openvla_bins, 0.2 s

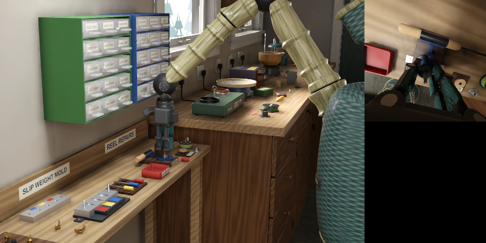R -66 88 1920, -1 97 24, 36 -22 91, 30. Camera 606, 1 -97 -23

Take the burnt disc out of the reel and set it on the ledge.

128 106 123 128 128 128 0
